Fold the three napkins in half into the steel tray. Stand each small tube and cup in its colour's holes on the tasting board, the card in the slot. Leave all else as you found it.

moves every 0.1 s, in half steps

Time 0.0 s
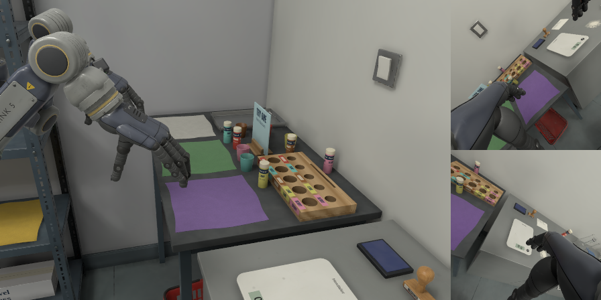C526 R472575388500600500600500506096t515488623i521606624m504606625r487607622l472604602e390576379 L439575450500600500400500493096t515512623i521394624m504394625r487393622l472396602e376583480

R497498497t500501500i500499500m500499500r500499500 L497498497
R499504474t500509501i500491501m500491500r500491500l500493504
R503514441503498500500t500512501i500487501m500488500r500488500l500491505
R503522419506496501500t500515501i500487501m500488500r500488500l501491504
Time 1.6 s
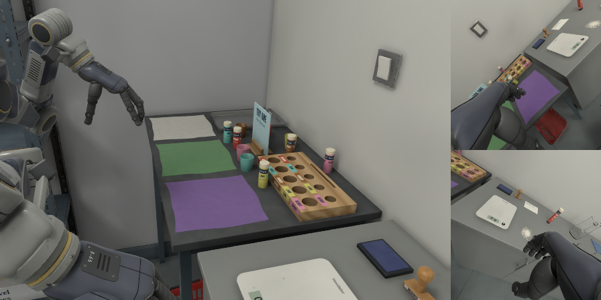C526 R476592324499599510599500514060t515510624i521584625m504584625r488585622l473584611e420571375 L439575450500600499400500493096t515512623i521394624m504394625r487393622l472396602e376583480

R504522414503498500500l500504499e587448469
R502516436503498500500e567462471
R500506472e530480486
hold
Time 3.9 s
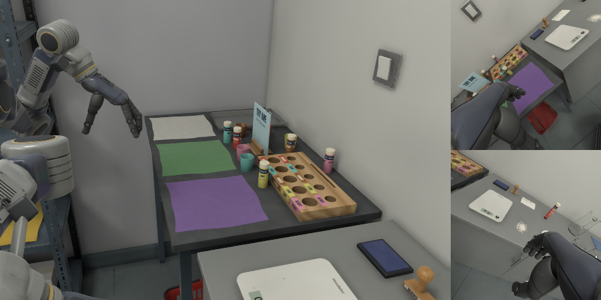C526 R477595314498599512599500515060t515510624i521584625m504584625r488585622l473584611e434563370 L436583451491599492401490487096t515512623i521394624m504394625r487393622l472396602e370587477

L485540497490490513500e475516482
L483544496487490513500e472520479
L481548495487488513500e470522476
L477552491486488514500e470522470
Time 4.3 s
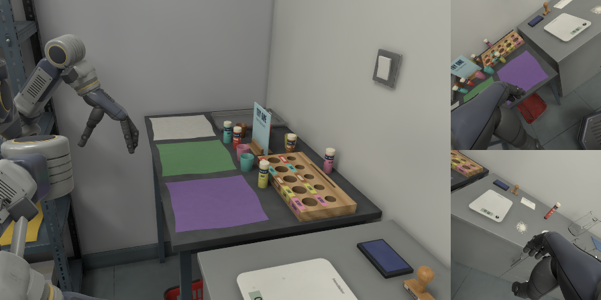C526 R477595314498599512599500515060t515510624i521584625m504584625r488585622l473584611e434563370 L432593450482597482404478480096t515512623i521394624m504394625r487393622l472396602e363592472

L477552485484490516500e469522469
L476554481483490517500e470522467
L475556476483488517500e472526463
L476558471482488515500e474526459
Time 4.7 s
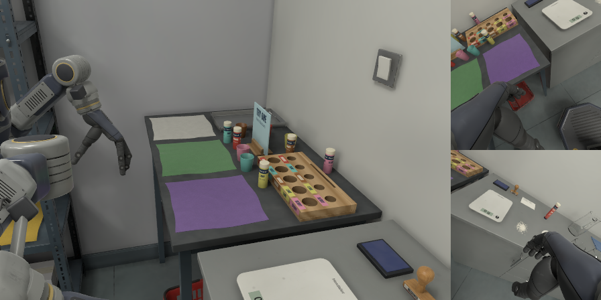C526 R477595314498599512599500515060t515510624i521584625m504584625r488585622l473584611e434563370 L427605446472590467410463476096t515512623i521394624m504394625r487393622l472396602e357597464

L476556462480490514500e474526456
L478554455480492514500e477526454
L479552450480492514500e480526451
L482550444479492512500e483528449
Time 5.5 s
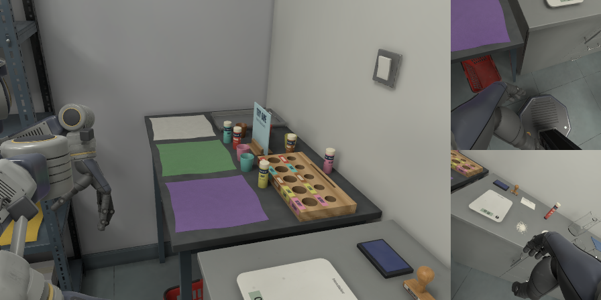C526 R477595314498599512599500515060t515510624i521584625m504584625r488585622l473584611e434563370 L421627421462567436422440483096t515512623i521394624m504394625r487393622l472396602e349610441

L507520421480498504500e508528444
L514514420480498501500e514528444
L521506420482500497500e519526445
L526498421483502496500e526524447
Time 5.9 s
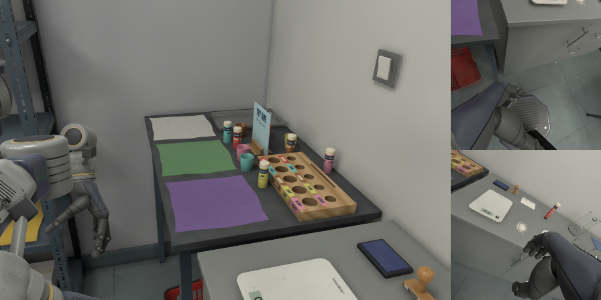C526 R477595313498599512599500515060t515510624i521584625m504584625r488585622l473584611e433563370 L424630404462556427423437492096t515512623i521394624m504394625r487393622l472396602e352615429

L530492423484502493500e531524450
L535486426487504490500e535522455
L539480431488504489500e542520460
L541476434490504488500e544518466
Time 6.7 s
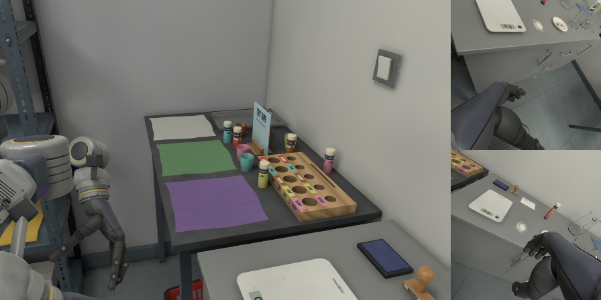C526 R477595313498599512599500515060t515510624i521584625m504584625r488585622l473584611e433563370 L442620376466552422413452506096t515512623i521394624m504394625r487393622l472396602e371624414

L541464465505506481500e556508495
L541468471507504481500
L538470476509504480500
L535470479512504480500e553502513
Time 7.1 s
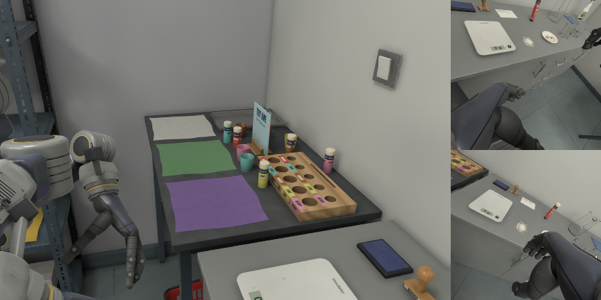C526 R477595313498599512599500515060t515510624i521584625m504584625r488585622l473584611e433563370 L452614370471561426407465507096t515512623i521394624m504394625r487393622l472396602e383625414

L533474486515502480500e552500522
L530480493516502482500e549498524
L526484494517504483500e546494527
L524488501518502485500e541492531
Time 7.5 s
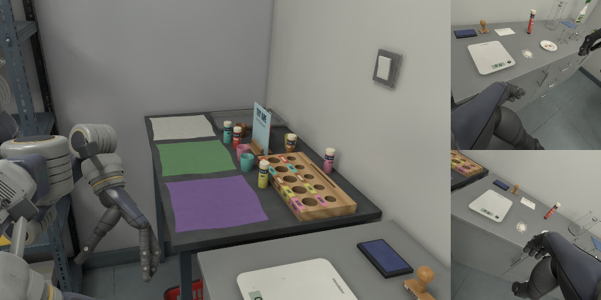C526 R477595313498599512599500515060t515510624i521584625m504584625r488585622l473584611e433563370 L459609368479573435403477506096t515512623i521394624m504394625r487393622l472396602e394624419

L522492505520502483500e537492535
L521496506520502483500e535490536
L518500509520500486500e531488537
L514504514521500488500e526486538
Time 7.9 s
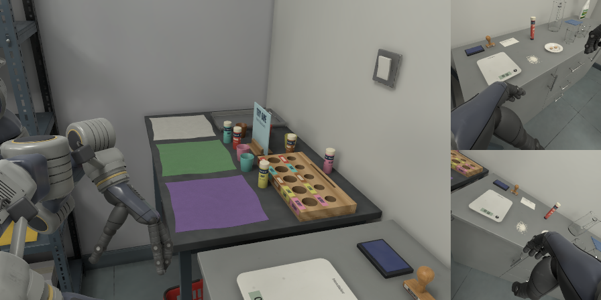C526 R477595313498599512599500515060t515510624i521584625m504584625r488585622l473584611e433563370 L465609370487584448401488504096t515512623i521394624m504394625r487393622l472396602e402622427

L513508515522500489500e525486539
L511510517521500491500e522484539
L510512518519500492500e516484538
L507514520519500492500e512484537
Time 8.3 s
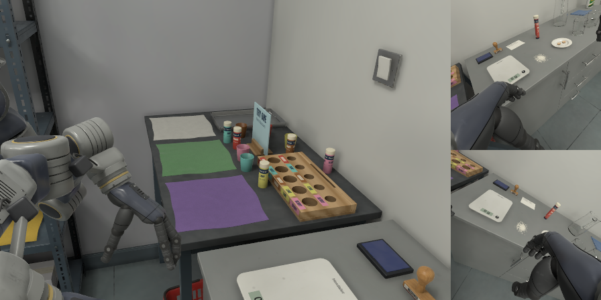C526 R477595313498599512599500515060t515510624i521584625m504584625r488585622l473584611e434563370 L468612375494592462400495503096t515512623i521394624m504394625r487393622l472396602e406619435

L504514520519500495500e511484535
L504514520517500496500e511484532
L504514520517500496500e507484530
L501514520515500496500e505486527
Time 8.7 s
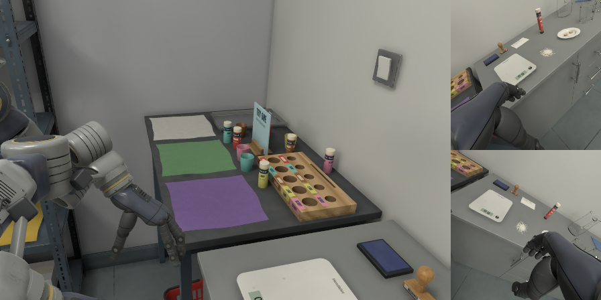C526 R477595313498599512599500515060t515510624i521584625m504584625r488585622l473584611e433563370 L469616380497597475400498502096t515512623i521394624m504394625r487393622l472396602e408615442

L500512518513500497500e503488526
L498512517512500498500e504488523
L500510516512500498500e503488519
L499510511509500498500e502492514
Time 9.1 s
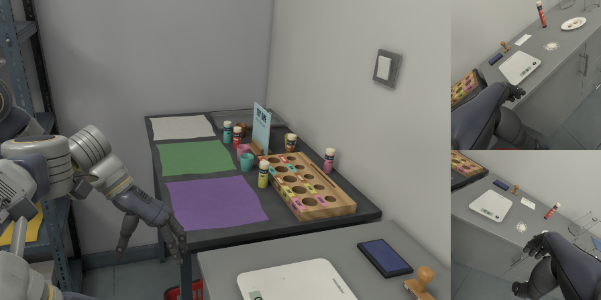C526 R477595313498599512599500515060t515510624i521584625m504584625r488585622l473584611e433563370 L470618384499599484400500502096t515512623i521394624m504394625r487393622l472396602e408613447

L498508510507500499500e503494513
L498506507506500501500e503494510
L498502504
L498500501502500499500
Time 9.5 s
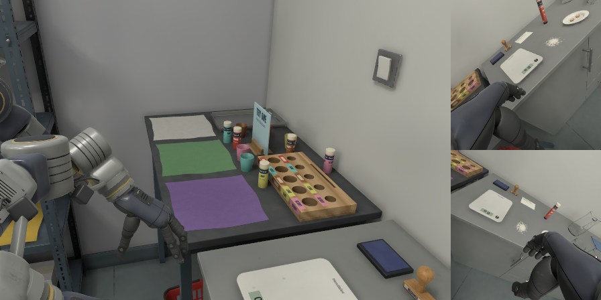C526 R477595313498599512599500515060t515510624i521584625m504584625r488585622l473584611e434563370 L470620386499599487400500502096t515512623i521394624m504394625r487393622l472396602e408612449

L497500500
hold
hold
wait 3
L496498498
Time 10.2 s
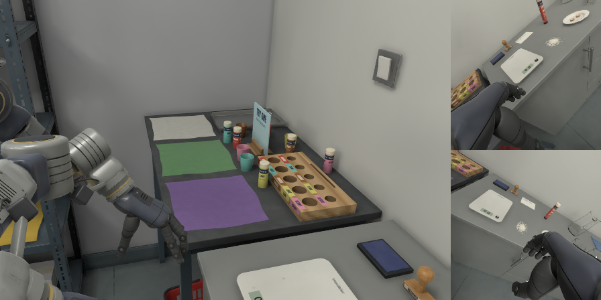C526 R477595313498599512599500515060t515510624i521584625m504584625r488585622l473584611e433563370 L470620387500599488400500502096t515512623i521394624m504394625r487393622l472396602e408612449

hold
L497498497
hold
hold
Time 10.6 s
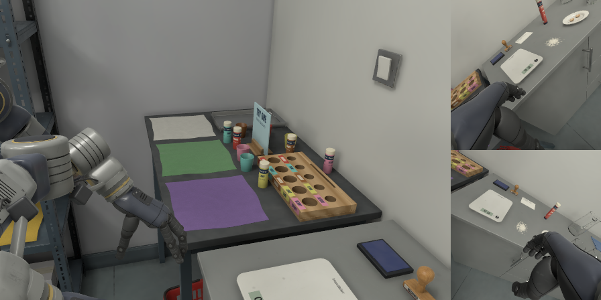C526 R477595313498599512599500515060t515510624i521584625m504584625r488585622l473584611e433563370 L470620386500599488400500502096t515512623i521394624m504394625r487393622l472396602e408612449

B501502501
B503507502
B507516505
B511525508
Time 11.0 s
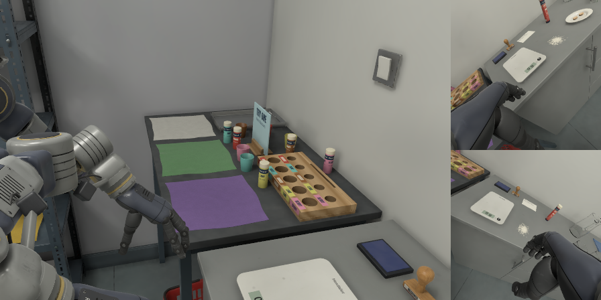C526 R479595318498599513599500516060t515510624i521584625m504584625r488585622l473584611e435563374 L471620391500599488400500501096t515512623i521394624m504394625r487393622l472396602e409612453

B515533511
B518541514
L498500504 B520548516
B522553517
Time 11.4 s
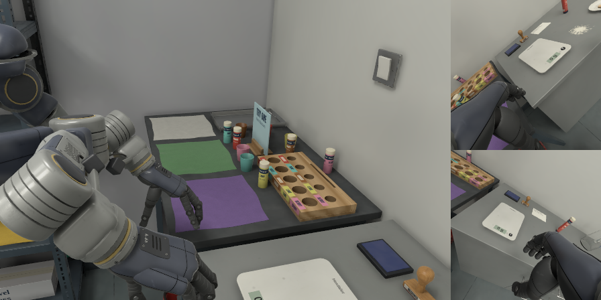C526 R488595343497599512598500521060t515510624i521584625m504584625r488585622l473584611e440563394 L477620416500599488400500497096t515512623i521394624m504394625r487393622l472396602e411612472

B524557519
B526560520
B526562520
B526562520
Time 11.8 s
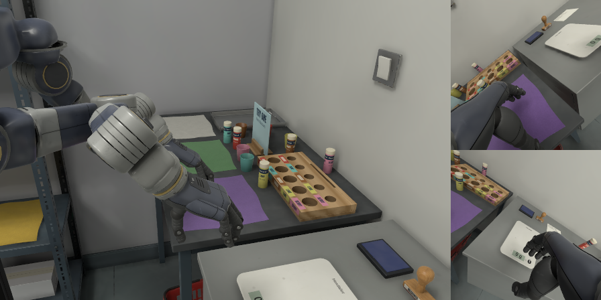C526 R498595378497599512596500527060t515510624i521584625m504584625r488585622l473584611e447563425 L482620450501599488400500491096t515512623i521394624m504394625r487393622l472396602e413612501

B526561521
B526559520
B524556518
B522551517
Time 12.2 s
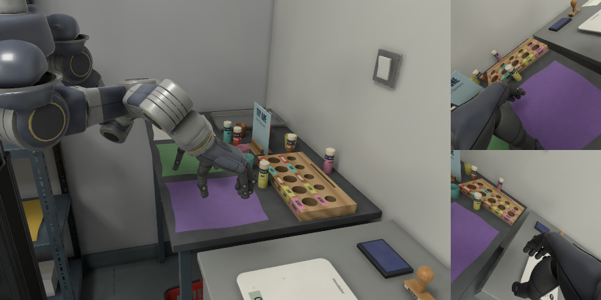C526 R505595413496599511595500532060t515510624i521584625m504584625r488585622l473584611e452563457 L486620483502599488401500485096t515512623i521394624m504394625r487393622l472396602e414612531

B519545515
B516538513
B513531510
B510522507
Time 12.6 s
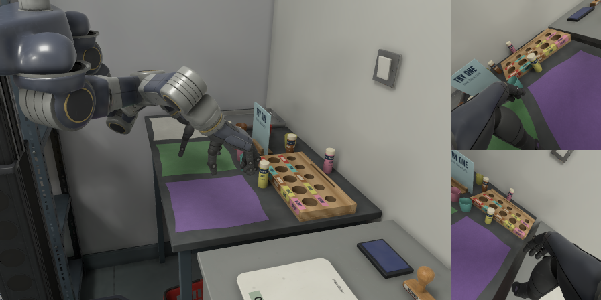C526 R508595434496599511593500536060t515510624i521584625m504584625r488585622l473584611e455563478 L486620503502599488402500481096t515512623i521394624m504394625r487393622l472396602e413612550

B506513504
hold
hold
hold
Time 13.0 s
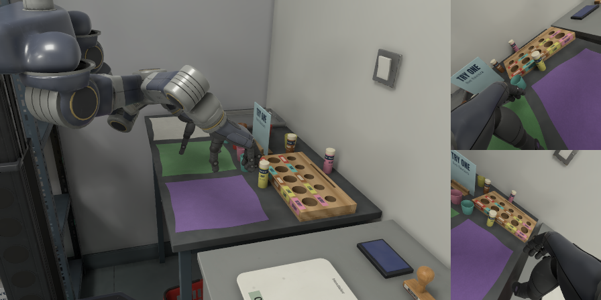C526 R509595436496599511593500536060t515510624i521584625m504584625r488585622l473584611e455563482 L487620505503599488402500481096t515512623i521394624m504394625r487393622l472396602e413612554

hold
hold
hold
hold
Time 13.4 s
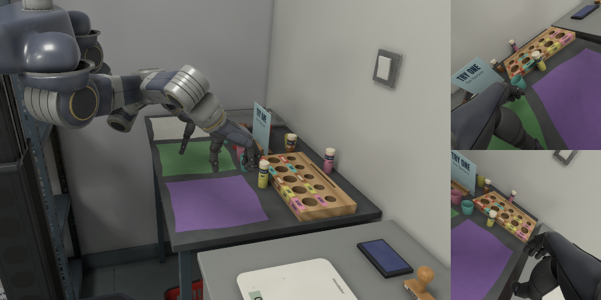C526 R509595436496599511593500536060t515510624i521584625m504584625r488585622l473584611e455563482 L487620506502599488402500481096t515512623i521394624m504394625r487393622l472396602e413612554

hold
hold
E490501
E465504
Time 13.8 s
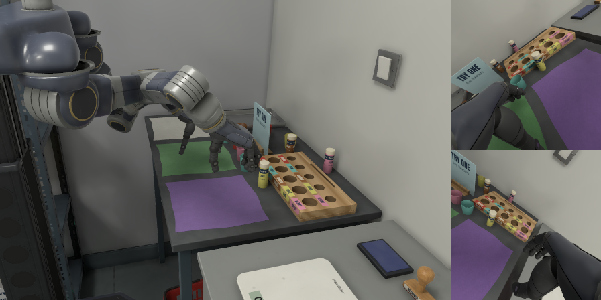C526 R509595436496599511593500536060t515510624i521584625m504584625r488585622l473584611e455563482 L487620506503599488402500481096t515512623i521394624m504394625r487393622l472396602e413612554

E432507
E403510
E388512
E391511
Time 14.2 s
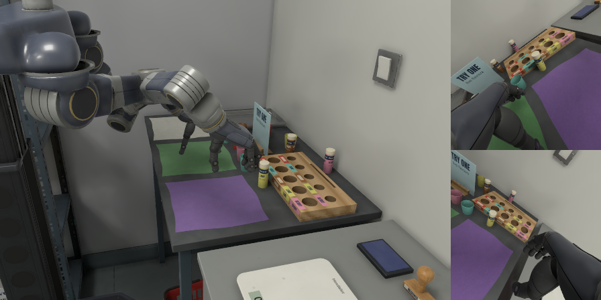C526 R509595436496599511593500536060t515510624i521584625m504584625r488585622l473584611e455563482 L487620506503599488402500481096t515512623i521394624m504394625r487393622l472396602e413612554

E413509
E447505
hold
hold
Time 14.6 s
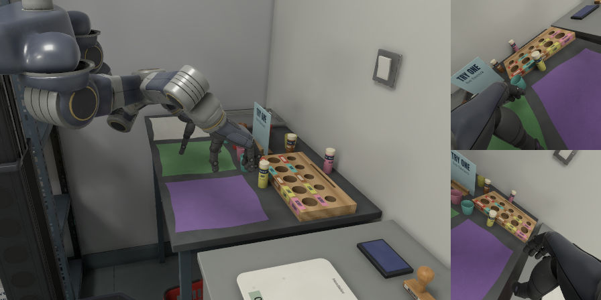C526 R509595436496599511593500536060t515510624i521584625m504584625r488585622l473584611e455563482 L487620506503599488402500481096t515512623i521394624m504394625r487393622l472396602e413612554

hold
hold
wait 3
Re504534491
Re509562480
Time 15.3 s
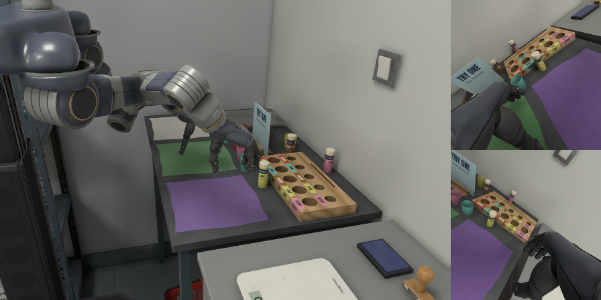C526 R509595436496599511593500536060t515510624i521584625m504584625r488585622l473584611e455565481 L487620506503599488402500481096t515512623i521394624m504394625r487393622l472396602e413612554

R499500497e509570475
Re509568471
Re508564468
Re508556468
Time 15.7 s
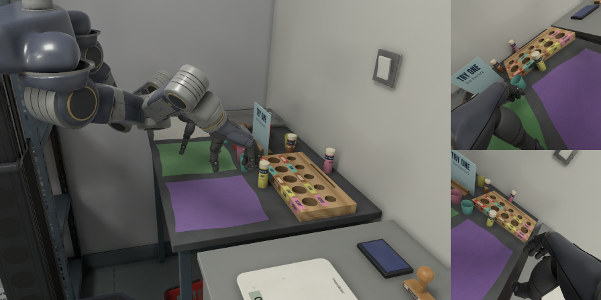C526 R509595436496599511593500536060t515510624i521584625m504584625r488585622l473584611e457580475 L487620506503599488402500481096t515512623i521394624m504394625r487393622l472396602e413612554

hold
hold
hold
R497522503e481504509 L501508492t500492501i500508501m500508500r500508500l500506503
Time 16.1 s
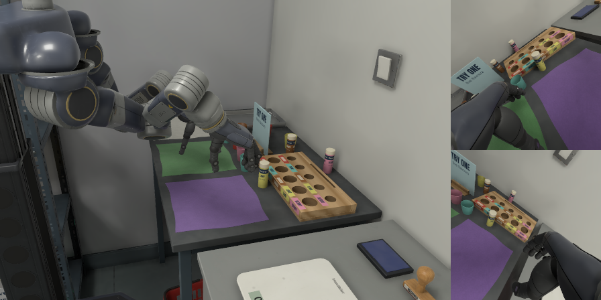C526 R509595436496599511593500536060t515510624i521584625m504584625r488585622l473584611e457584473 L487620506503599488402500481096t515512623i521394624m504394625r487393622l472396602e413612554

R492546508e458506516 L505518485t500489501i500512501m500512500r500512500l500509505
R491554509e450514513 L506522483t500488501i500513500m500512500r500512500
R492554508e452522505 L505522485t500488500i500511500m500512500r500512500l501506503
R494554508 L505522485500498500500t500496500i500502500m500501500r500507500l501506502
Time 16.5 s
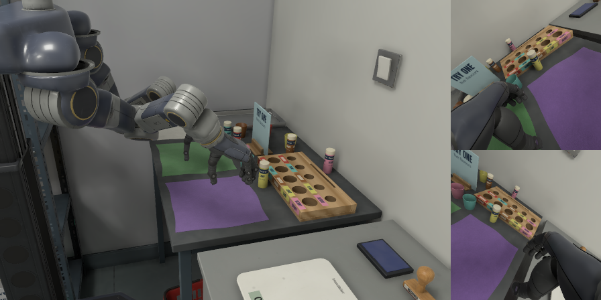C526 R508606438496599511593500536060t515510624i521584625m504584625r488585622l473584611e448587475 L488624503502599488402500481073t515498625i521410625m504409625r488408622l472405607e413613552

R493554510500502500500 L506520483t501481500i500509501m500505500r500507500l500508502
R493554510 L506520483t500495500i500504500m500505500l500504501
R491552509 L506522483m500505500l499501500
R491552509 L506522483t500497500i500502500l499498499
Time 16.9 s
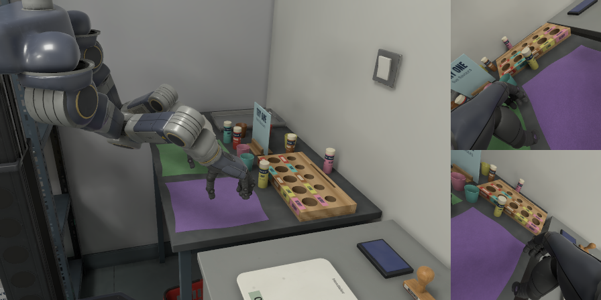C526 R507618440495599511594500535060t515510624i521584625m504584625r488585622l473584611e437592474 L490629499502599488402500480058t515488625i521416626m504414625r488415622l473416611e413614550

R494554508 L506520483500498500500t500502500i500499500m500501500
R494554508e459522488 L506520483i500499500
R493552510 L506522483m500501500
R493552510 L506520483
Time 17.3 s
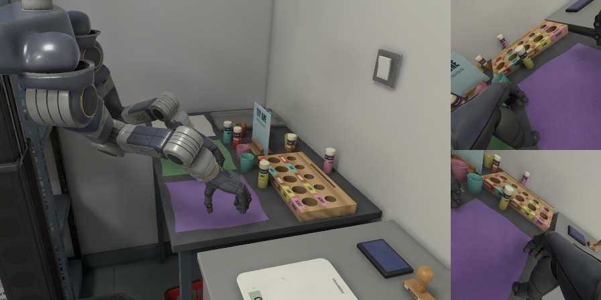C526 R506630443495599512594500535060t515510624i521584625m504584625r488585622l473584611e428597472 L491634496502599488402500479059t515490625i521416626m504415625r488415622l473417611e413616547

R492550508500502500500 L503518484
R494532504 L500512489
hold
hold
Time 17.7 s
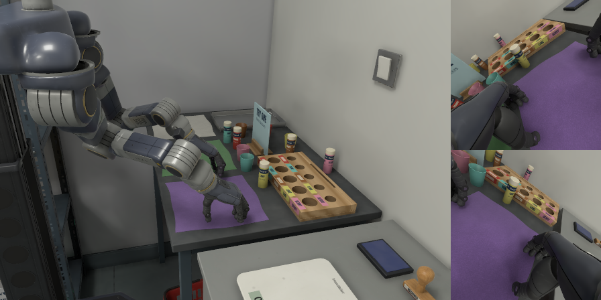C526 R505637444496599511594500534060t515510624i521584625m504584625r488585622l473584611e424597471 L492637493502599488402500479060t515490625i521416626m504415625r488415622l473417611e413616546

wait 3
R497498501 L500498500
R499496502
hold
R498500499
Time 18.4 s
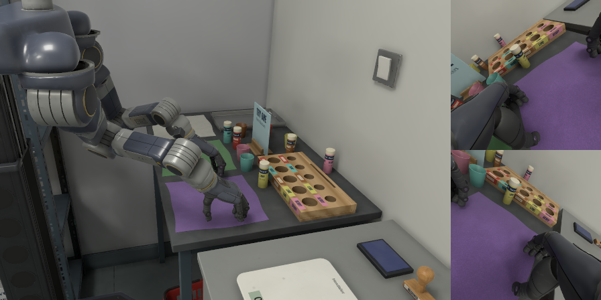C526 R505637444496599511594500535060t515510624i521584625m504584625r488585622l473584611e424597471 L492637494502599488402500479060t515490625i521415626m504415625r488415622l473417611e413616546

hold
hold
R498502499498500499500 L498502499503498499500
R498506499 L499506497506498501500
